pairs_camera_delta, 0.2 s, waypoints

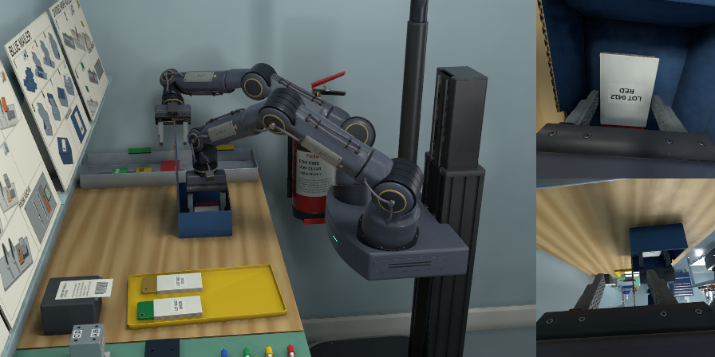R -293 -117 2158, 7 87 -48, 99 -2 10, 62. L -175 95 2013, 0 93 37, -99 5 -12, 78. Base. Camera 1641, 0 -93 -37

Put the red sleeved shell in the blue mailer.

R: position x=+0 y=+0 z=+0 | L: position x=+0 y=+0 z=+0 grip=+9 | base forward=+0 left=+0 turn_left=+0.0
